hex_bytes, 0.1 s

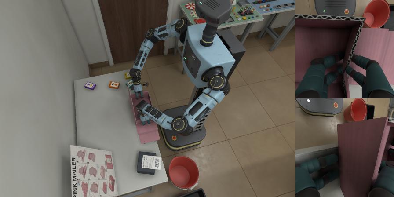R -78 1214 746, 11 87 -48, 21 -49 -84, 23, tips 19 -20 107, 19 20 109, -19 21 109, -19 -19 108. L -30 1200 549, 6 100 2, 27 0 -96, 0, tips 17 7 127, 19 -5 127, -19 -6 127, -19 7 127. Base. Camera 2016, -1 85 53, 100 1 0

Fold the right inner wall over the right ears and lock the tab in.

8008087ED800800800B0A8007D08048008318038008168078007D0804800800800800800800FFF800800800800800800800800800800800800800800800
